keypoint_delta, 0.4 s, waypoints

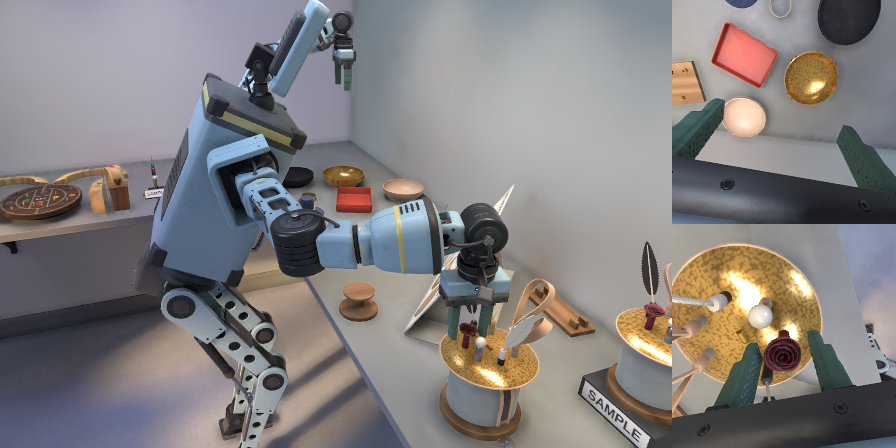R 246 584 756, 0 100 0, -99 0 -13, 46. L 26 352 1872, 0 100 0, -26 0 97, 110. Base. Camera 774, 0 44 90, 100 -1 0

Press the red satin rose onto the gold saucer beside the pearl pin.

R507442484515494463515500462
